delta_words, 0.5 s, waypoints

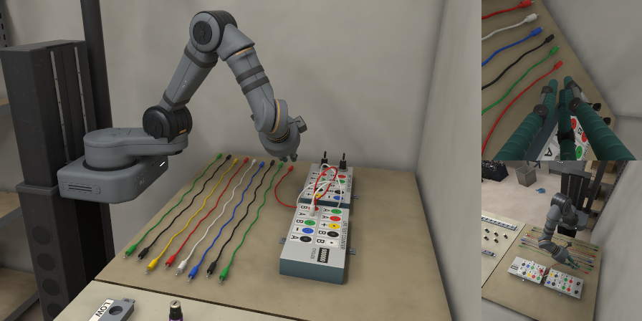R 144 439 1166, 25 62 75, 4 -78 63, 14. Base. Camera 1340, 0 36 93, 100 -1 0

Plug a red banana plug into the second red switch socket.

R right 3 down 43 away 45 tipaway 10 cw 8 tipleft 5
